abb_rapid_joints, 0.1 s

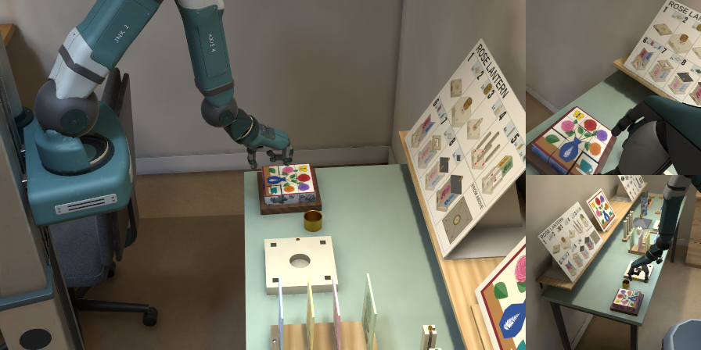R joints -10 36 139 -33 24, 471 98 138, 2 26 -97, 99 -17 -3, 39, tips 15 9 124, 15 84 125, 6 44 74. Torso joints 752. Base. Camera 107 -1202 1129, 20 77 -60, 96 -29 -4
MoveAbsJ [-9.7,35.8,139.1,-32.9,24.4], vmax, fine, tool0;
g_MoveTo 39.4;
Set_thumb [15.0,9.3,124.0];
Set_index [14.8,83.9,125.1];
Set_middle [6.5,43.6,74.0];
Set_torso [751.8];
Set_base [0.0,0.0,0.0];

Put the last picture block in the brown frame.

MoveAbsJ [-9.2,25.0,140.0,-18.7,17.1], vmax, fine, tool0;
g_MoveTo 40.0;
Set_thumb [15.0,8.6,124.0];
Set_index [14.9,84.1,125.1];
Set_middle [5.8,43.6,73.7];
Set_base [0.0,0.2,0.0];
